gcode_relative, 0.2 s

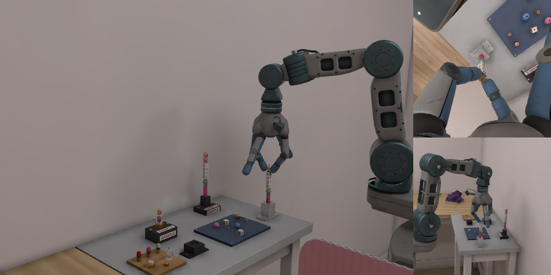R 535 59 156, 0 0 -100, 100 -6 0, 9, tips 0 -14 157, 121 0 141, 0 14 157, -121 0 141. Camera -74 1249 521, 56 -80 -21, -82 -57 1

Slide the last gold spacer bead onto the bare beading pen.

G91 G1 X0.2 Y0.0 Z-3.7 A0.0 B0.0 C0.0 S8.0
M100 (middle) 0.0 2.0 0.9
